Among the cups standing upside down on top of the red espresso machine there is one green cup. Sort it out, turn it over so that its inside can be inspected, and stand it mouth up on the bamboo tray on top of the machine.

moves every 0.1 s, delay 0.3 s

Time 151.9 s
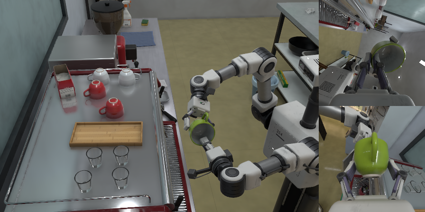C537 R534688459491525404409458497082e610665547 L539694450477519595472405512006e624688432

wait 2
L502499501499499500500
R502499502501501500500 L502498501496498500500
R502499503502501500500 L503496500493497500500
R503498503504502500500 L504495500489495500500
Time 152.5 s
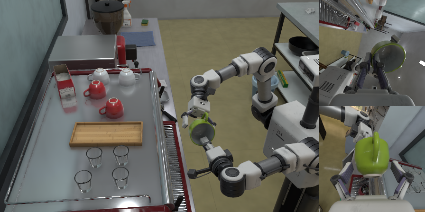C537 R534688459491525404409458497096e610665547 L539694450477519595472405512006e624688431

R503497504505502500500 L505494499485493500500
R503497504507503501500 L506492500481491500500
R503497504507503501500 L506491500479490500500
R503497504508504501500 L506490500478490499500
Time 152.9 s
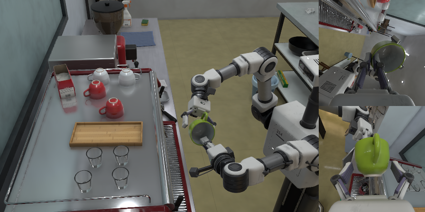C537 R534688460490528405409458497096e611665547 L539693450473528592471406519006e626686433

R503497503508504500500 L505491500478490499500
R503495499508504500500 L505491501477489500500
R503494496508504500500 L505491502477489500500
R504493494508504501500 L506490502477489500500
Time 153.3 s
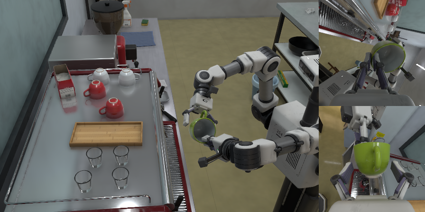C537 R535687461486537408410457497096e614664547 L541690449462551577466415540006e633678438

R505494494508504501500 L505491503477489499500
R504495494507503501500 L505492504478490499500
R503496495507503500500 L505492505479490499500
R501499496507503500500 L504492505481491500500
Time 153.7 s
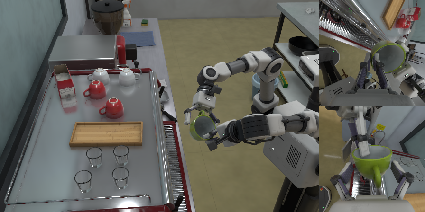C537 R535685459481547414410458497096e616664544 L542687449453572551458431559006e639672448

R500501497506503501500 L503494505483492500500
R500502498504502501500 L503495504487494500500
R501502499503502500500 L503496503491496500500
L503497502495498500500
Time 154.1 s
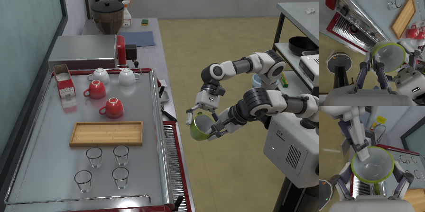C537 R536684457477554419410457497096e617665540 L544684450450583524449449569006e642669459

R502500500501500500460 L503499501498499500500
R501500500500500500460 L502499501
R501499500500500500460
R502500500500500500460
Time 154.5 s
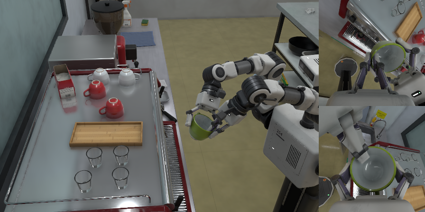C537 R536685456474559423410457497096e617666538 L544683451449586506443461573006e642669465

R503500500500500500490
R503500500500500500490
R503500500500500500490
hold
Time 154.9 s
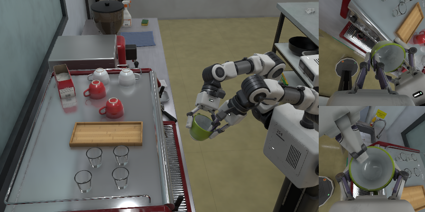C537 R535685456474559423410457497085e617666538 L544683451449586505443462573006e642669465

hold
hold
hold
L501499502500500501519
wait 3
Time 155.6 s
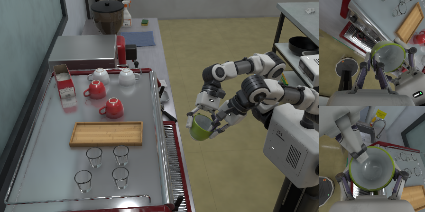C537 R536685456474559423410457497085e617666538 L544683451449586505443462573007e642669465

L502499500
L503497500
L506493500
L511485500
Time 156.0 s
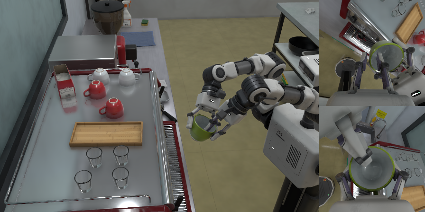C537 R536685456474559423410457497085e617666538 L544683451449586505443462573025e642669465

R501499502 L515478500
R499499503500501500500 L518474500
R492499505500504498500 L517474499
R477501511500509494500 L513482499
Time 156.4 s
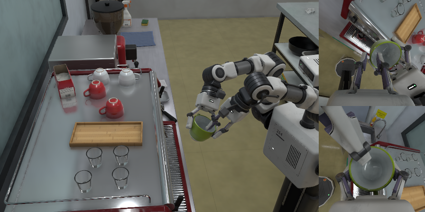C537 R536685456474559423410457497085e617666538 L546679451449586505443462573025e643668465

R461503518499515491500 L507491500
R445505527498520489500 L502497501
R435507534497525488500
R432509540496527488500
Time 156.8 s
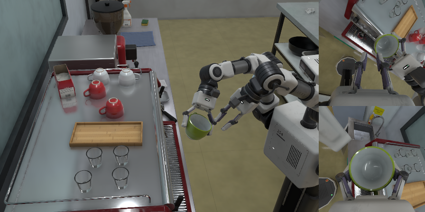C537 R532685458472560425408461502085e613667539 L552671450448585505443462573025e644668462

R434510543495528489500
R438511544494528491500
R441512545494528492500
R443514546494527493500
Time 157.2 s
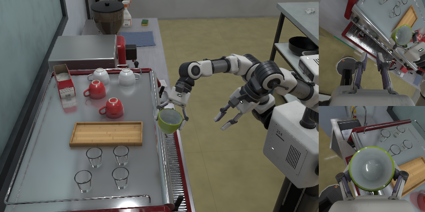C537 R504689472460564434409479536085e597671544 L551670451449586505443462573025e644668462

R447517543495525495500 L502500500500500500540
R455522533496520497500 L501500500500500500540
R465525519497514498500 L502500500500500500540
R475527505498508499500 L503499499500500500540
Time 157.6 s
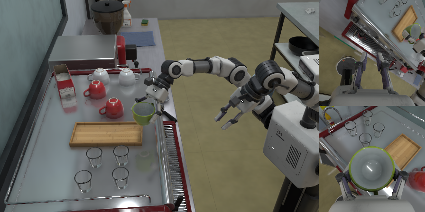C537 R483694487447564445424492564085e582679549 L552670451449586505443462573025e644668462

R484526495 L504499499500500500530
R491522492
R496516493
R499508496
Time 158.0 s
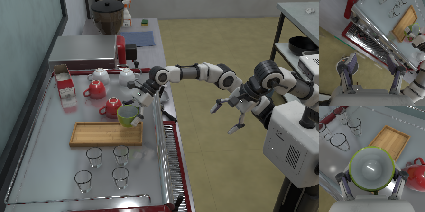C537 R466704497439564453438499579085e572687550 L551670451449586505443462573080e644668462

hold
hold
hold
hold
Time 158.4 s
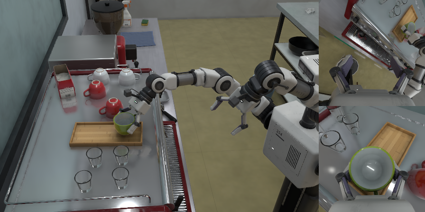C537 R462711494439564454439498579085e569691548 L552670451449586505443462573096e644668462

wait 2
R504499499 L503500499
L503501498
R504498499
hold
L503499500
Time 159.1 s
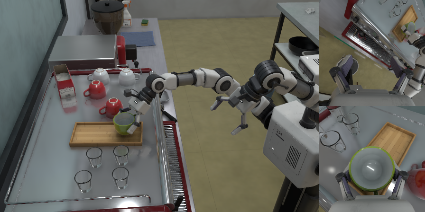C537 R463711494439564454439498579085e569691548 L552670451449586505443462573096e644668462

hold
hold
R503501501
R503502501
R503503500
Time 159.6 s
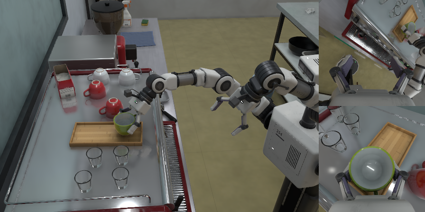C537 R463711494439564454439498579085e569691548 L552670450449586505443462573096e644668462

R504504500
R503505500
R503504500
R503499500
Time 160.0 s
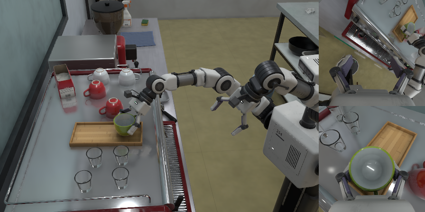C537 R463713494439564454439498579085e569690548 L552670450449586505443462573096e644668462

hold
hold
hold
hold
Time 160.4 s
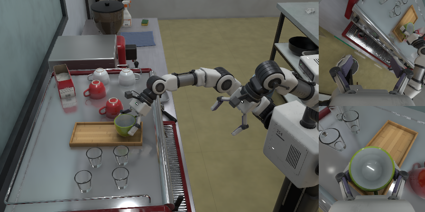C537 R463713494439564454439498579085e570690548 L552670450449586505443462573096e644668462

hold
R503499500500500500511
hold
hold
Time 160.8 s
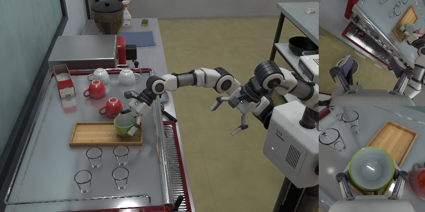C537 R463713494439564454439498579085e569690548 L552670450449586505443462573096e644668462

hold
hold
R504498501
R506496503
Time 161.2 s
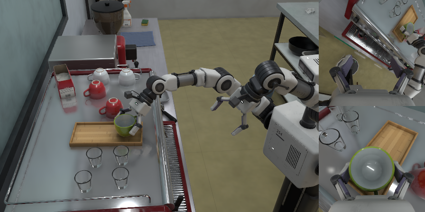C537 R463713494439564454439498579096e569690548 L552670450449586505443462573096e644668462

R512489507
R519479513
R528470519
R534464524
R534465523
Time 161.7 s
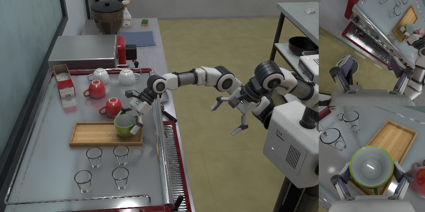C537 R464712495439564454439498579096e571688549 L552670450449586505443462573096e644668462

R528471519
R518481512
R508491505
R503497501
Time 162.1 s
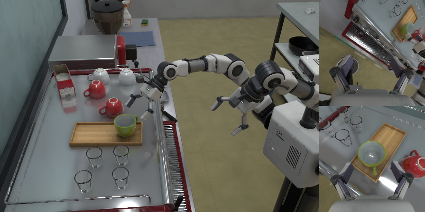C537 R476699503438563454439498579096e583676557 L552670451449586505443462573096e644668462

hold
hold
hold
hold
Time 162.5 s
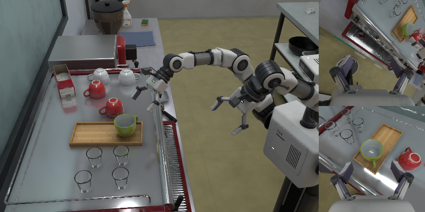C537 R480694506439564454439498579096e586673560 L552670450449586505443462573096e644668462

hold
hold
hold
hold
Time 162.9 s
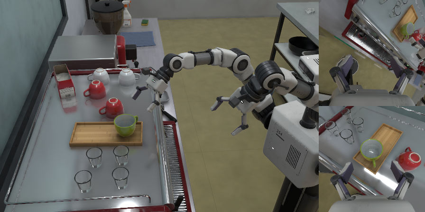C537 R480694507439564454439498579096e587672560 L552670451449586505443462573096e644668462

hold
hold
hold
hold
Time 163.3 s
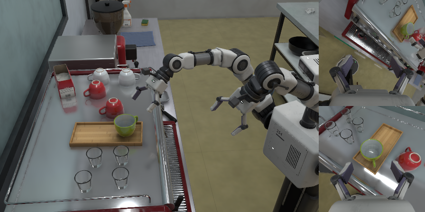C537 R480694506439564454439499579096e587672560 L552670450449586505443462573096e644668462

hold
hold
hold
hold
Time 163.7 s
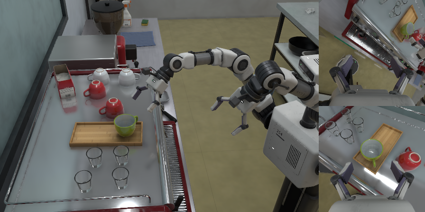C537 R480694507439564454439498579096e587672560 L552670451449586505443462573096e644668462

hold
hold
hold
hold
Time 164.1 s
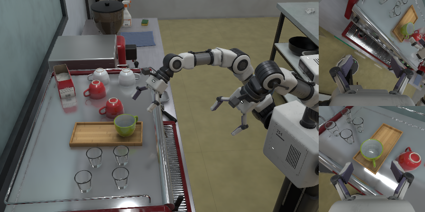C537 R480694506439564454439499579096e587672560 L552670450449586505443462573096e644668462

done
